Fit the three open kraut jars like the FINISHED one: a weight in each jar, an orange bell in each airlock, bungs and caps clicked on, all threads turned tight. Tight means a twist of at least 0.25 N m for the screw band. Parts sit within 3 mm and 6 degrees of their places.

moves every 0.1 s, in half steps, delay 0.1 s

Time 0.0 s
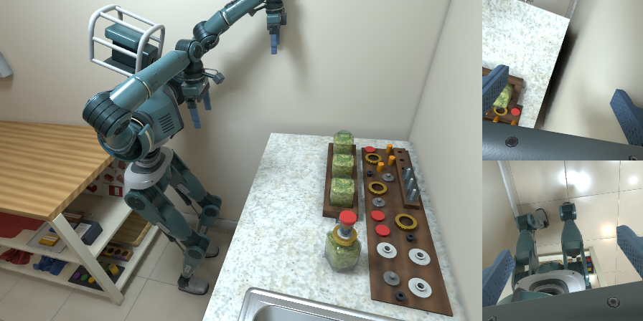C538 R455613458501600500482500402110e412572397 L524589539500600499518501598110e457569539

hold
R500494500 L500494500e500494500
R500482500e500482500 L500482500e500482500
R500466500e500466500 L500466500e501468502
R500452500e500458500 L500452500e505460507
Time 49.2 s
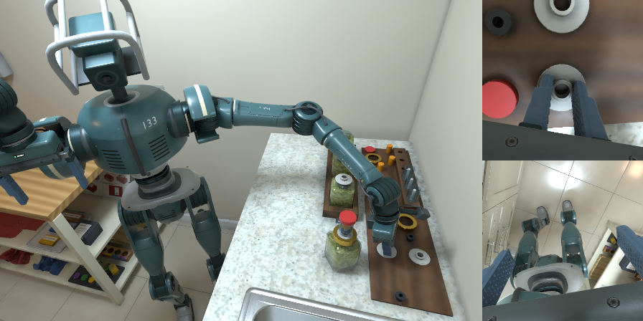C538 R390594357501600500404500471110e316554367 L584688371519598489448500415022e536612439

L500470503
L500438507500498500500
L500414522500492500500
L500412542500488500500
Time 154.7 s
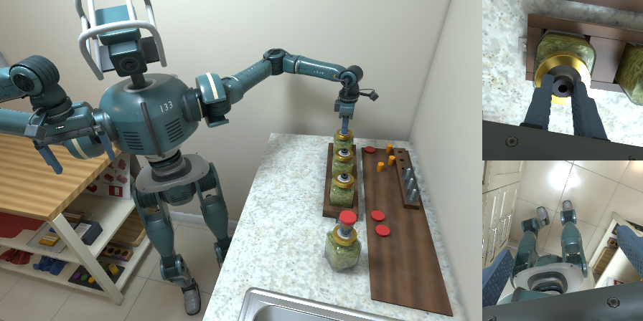C538 R396594381501600500404500471110e323555390 L581657484498600500460500409021e521598527

L502504499500512500500
hold
hold
L502502499
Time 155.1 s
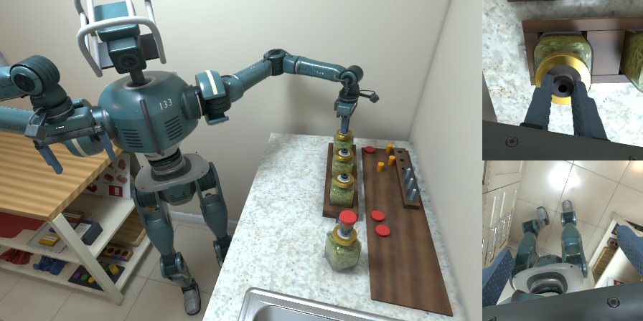C538 R396594380501600500404500471110e323554389 L581657484498600500448499415021e521598527

hold
hold
hold
L500500500
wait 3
L500500500500500500510
L500500500500500500507
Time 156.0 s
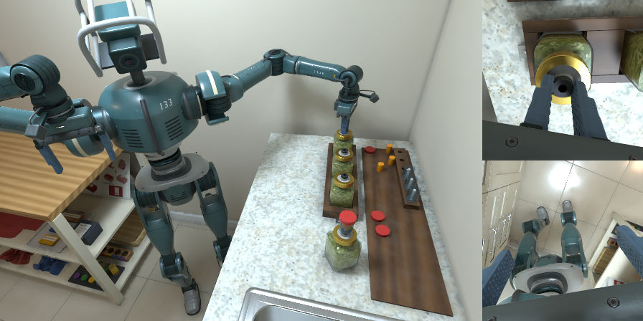C538 R397594380501600500404500471110e323554389 L581657484498600500448499415021e521598528

hold
hold
hold
hold
L503478498
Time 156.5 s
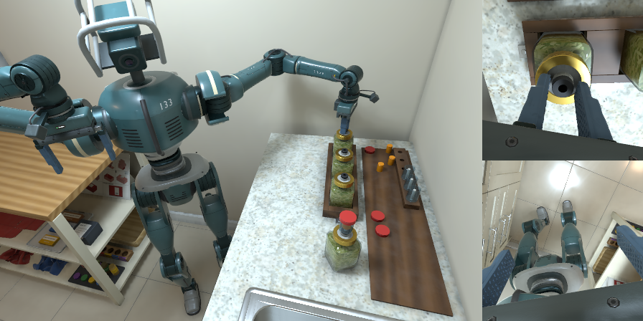C538 R397594380501600500404500471110e323554389 L581657484498600500448499415028e521598528

L505456494500498500518
L514454485498498497500
L528468473495496493500
L547494455494492487500
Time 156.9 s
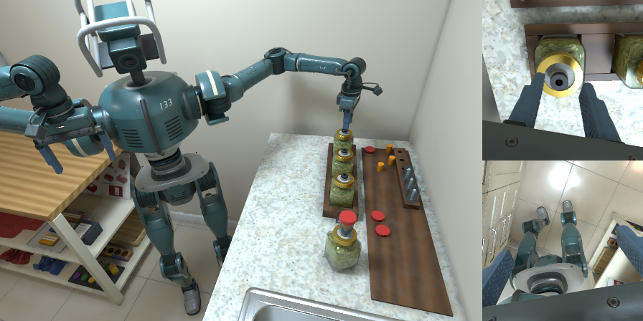C538 R396594380501600500404500471110e323554389 L583649482500600499449499414043e522597526

L561518440491490484500e534512462
L570530432489488481500e535518459
L573532430490488478500e537514452
L573530427490488478500e537508448
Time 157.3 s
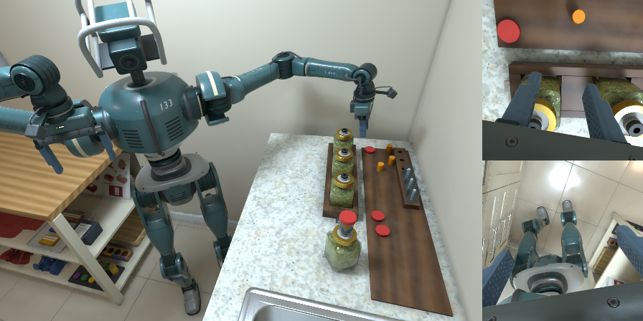C538 R397594380501600499404500471110e323554389 L596653469512599493456499410046e529599519

L572532428491488477500e535512446
L574532428491488477500
L574532431491488477500
L571530434492488479500
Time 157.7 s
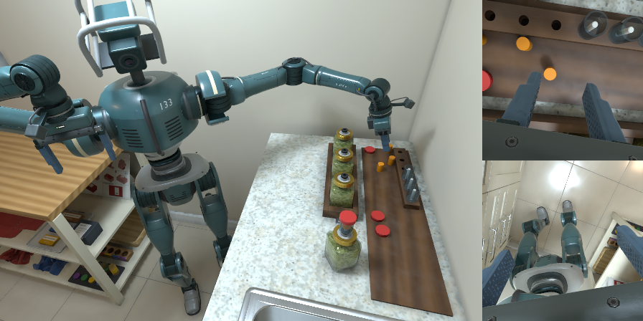C538 R397594380501600499404500471110e323554389 L612660454528595489464500407046e536601507

L566528437493490480500
L555522449495492482500
L540516462495494486500
L520508483497496492500
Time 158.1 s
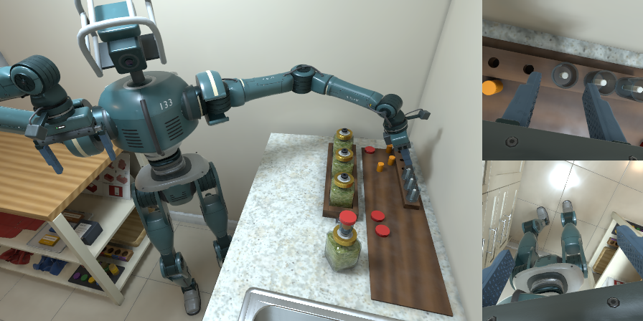C538 R397594380501600500404500471110e323554389 L625665441541590487471500404046e542603493

L507502495
hold
hold
L500518500502500499496
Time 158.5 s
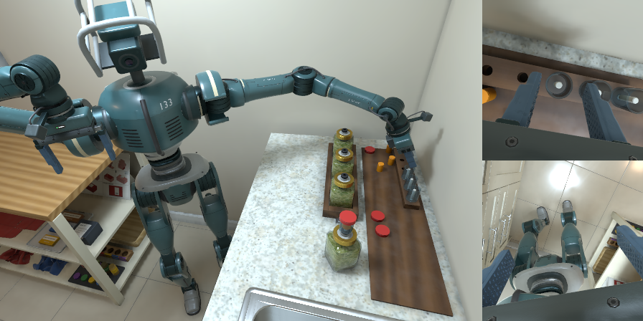C538 R397594380501600499404500471110e323554389 L627666440543589487472499404046e542604490

L501534502
L503542500
L501540502
L499534498
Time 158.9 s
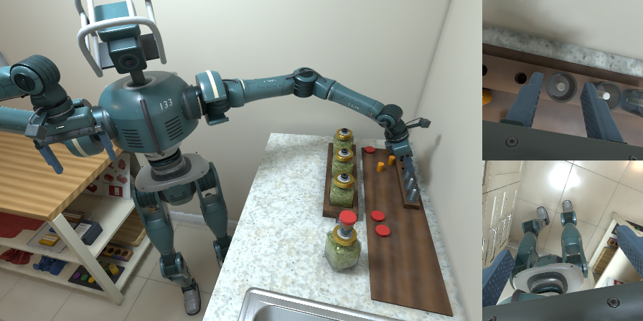C538 R397594380501600500404500471110e323554389 L627673440544589488472500404042e543605488

L500524500
L500512500
hold
hold
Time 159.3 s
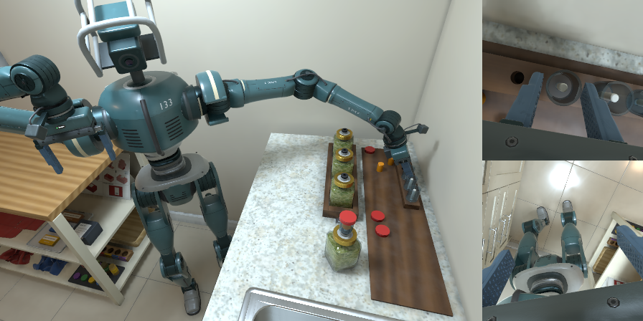C538 R397594380501600500404500471110e323554389 L627677440544589488472500404042e543606486

L500500500500500500480
hold
hold
hold
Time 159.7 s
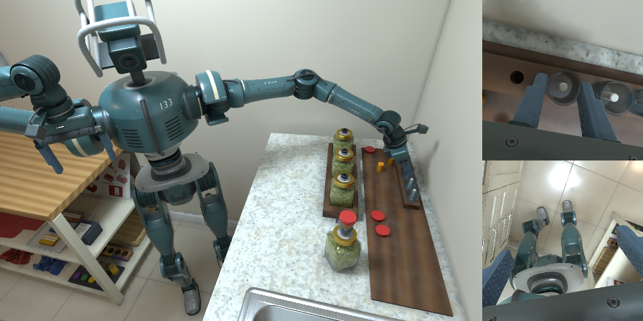C538 R397594380501600500404500471110e323554389 L627677440544589488472500404034e543606486

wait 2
L500470500
L498438501
L485418503
L466416507500498500500
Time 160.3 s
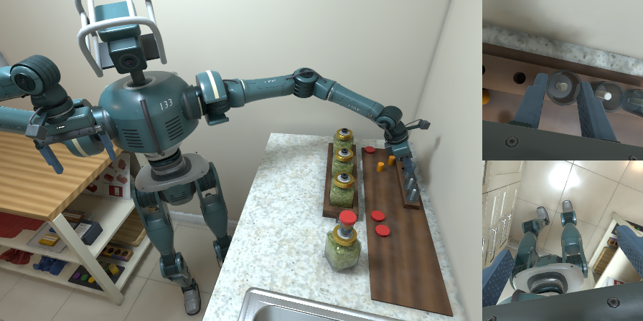C538 R397594380500600500404500471110e323554389 L627671440544589488472500404033e543604489

L443426513
L421440516500496500500e473490577
L409448520e468496576
L404452520500496503500e468498566
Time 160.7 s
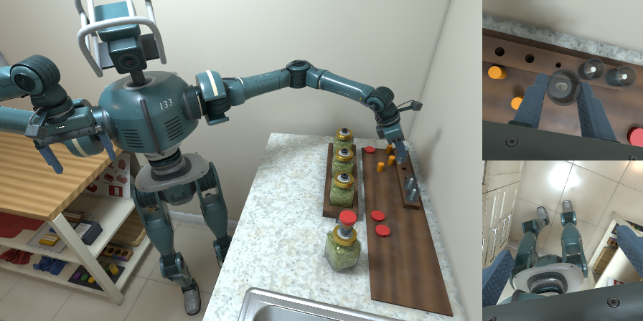C538 R397594380500600500404500471110e323554389 L615655442545589488474501404033e538601502

L404454520500494503500e466496560
L403454519e468498552
L403454519501496502500
L406456519501496502500
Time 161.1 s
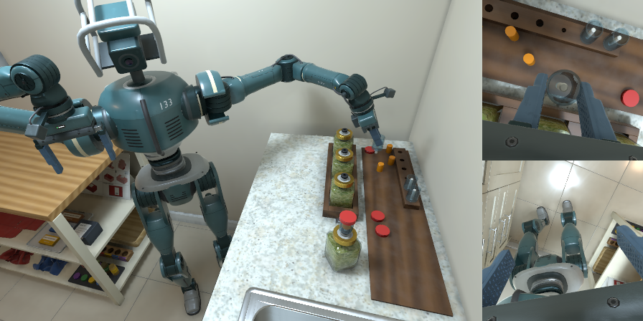C538 R397594380500600500404500471110e323554389 L598646446545589490477501403033e531601516

L412466517501496502500
L423480515500496503500
L446504511
L469522505
